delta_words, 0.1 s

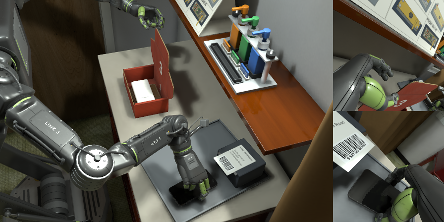R 103 948 574, 0 100 -2, 54 -2 -84, 68, tips 15 3 124, 24 86 126, 6 86 125, -10 41 57, -22 41 51. L -43 738 1169, 26 25 -93, -96 -1 -27, 34, tips 15 -22 124, 23 -71 125, 6 -72 126, -10 -40 66, -22 -39 59. Base. Camera 1781, 1 72 69, 100 -1 0

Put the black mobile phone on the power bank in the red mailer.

R left 9 up 30 away 30 ccw 5 close 15t501520500i499492500m500491499r500501499l500500500 L right 0 open 1t500500500m500499500r500500500l500500499 B500500500
